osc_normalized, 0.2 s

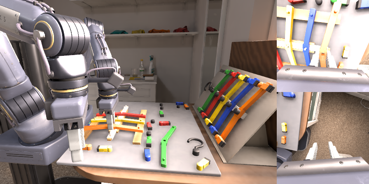R 381 -429 984, 0 0 -100, 34 -94 0, 34. L 363 -139 891, 0 8 -100, 3 -100 -8, 21. Base. Camera 544 -708 1190, -12 95 -27, 99 12 -2

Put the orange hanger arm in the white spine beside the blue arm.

[0.000, 0.000, 0.000, 0.000, 0.000, 0.000, 0.39, -0.024, -0.020, -0.016, 0.009, -0.002, -0.031, 1.00, 0.000, 0.000, 0.000]
